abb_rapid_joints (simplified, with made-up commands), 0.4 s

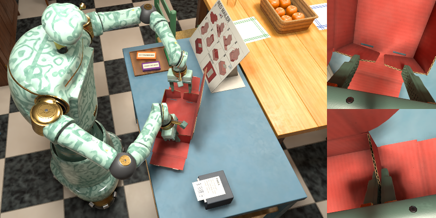R joints 87 28 -94 101 79 -94 111, 557 -101 34, 39 -3 -92, -8 -100 0, 2. L joints 100 32 -97 94 110 -93 -7, 558 144 89, 11 -2 -99, -99 13 -11, 75. Torso joints 236. Base. Camera 558 -774 1213, -6 58 -82, 100 9 -1
T_ROB_R: MoveAbsJ [86.8,27.9,-93.7,101.2,79.5,-93.8,111.4], v10, fine, tool0;
T_ROB_R: g_MoveTo 2.3;
T_ROB_L: MoveAbsJ [100.2,32.5,-97.3,93.8,110.3,-93.0,-7.2], v10, fine, tool0;
T_ROB_L: g_MoveTo 75.4;
Set_torso [236.5];
Set_base [0.0,0.0,0.0];

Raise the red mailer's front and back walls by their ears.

T_ROB_R: MoveAbsJ [86.6,27.6,-93.7,100.3,79.8,-93.6,110.7], v10, fine, tool0;
T_ROB_R: g_MoveTo 0.0;
T_ROB_L: MoveAbsJ [98.6,27.9,-97.4,83.2,116.5,-96.0,-12.4], v150, fine, tool0;
T_ROB_L: g_MoveTo 75.7;
